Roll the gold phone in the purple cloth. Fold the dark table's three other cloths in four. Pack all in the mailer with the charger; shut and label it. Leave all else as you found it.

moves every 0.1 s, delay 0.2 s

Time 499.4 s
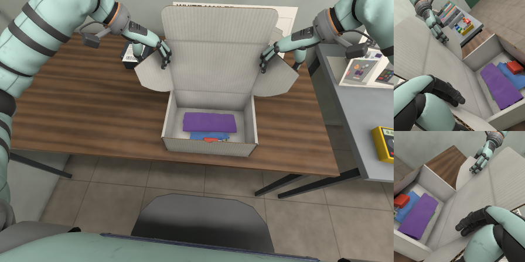C561 R552582339502600499407502538054t510506604i518573606m504574605e615562279 L469582346498600500403498477040t511485604i518434605m504430605e396563298 E506554

R497499497500508500500t502499500 L503498496500492499500t502506500i500495500m500497500
R498499498500506500500 L502498497500494500500t502505500
R499499498500504500500 L501499498500496500500t502504501
Li500498500m499498500
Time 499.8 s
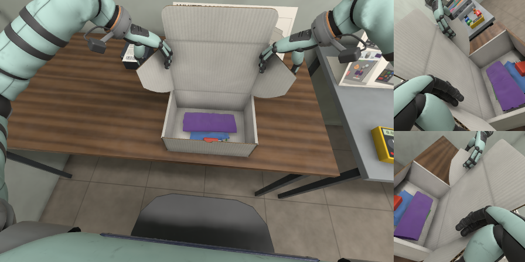C561 R551582338502600499412502547055t511506604i518574606m504573605e616562277 L470582345498600499406498467049t510490604i518429605m504428605e395563297 E506554

R499499499500501500500 Lt503502500
Lt503502500
R500498499
hold
Lt502501500
hold
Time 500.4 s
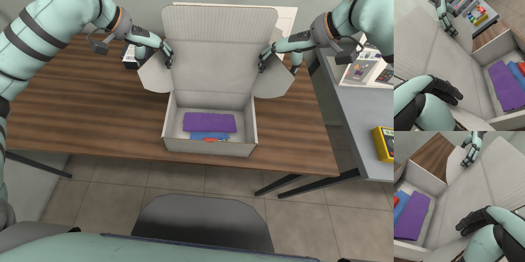C561 R551582338502600499413502550055t511505604i518574606m504573605e616562277 L471582345499600500406499465055t511495604i518427605m504427605e394563297 E506554

hold
R499499498500501500500 L501498498500499501500
R498499497e497505501 L502499497
R496500496500502500500 L504499496500498500500
R493500496 L505499494500497500500i500499500
R492500495500503500500 L507500493500497500500
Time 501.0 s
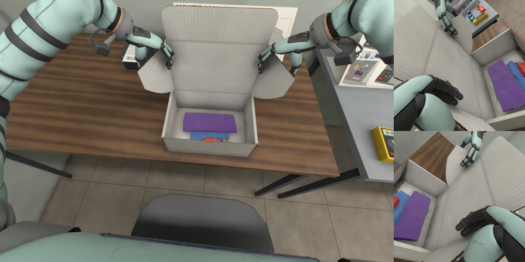C561 R550582338502600499414502551056t511505604i518574606m504574605e616563277 L471582344498600500407498463056t511496604i518427605m504427605e395563297 E506554

R492499495 L508499494500497500500
R492499496 L508498494t502500500m500499500
R491499496t502500501i500501500m499501500 L508498494
R490498496 L508499495500501500500t502499500
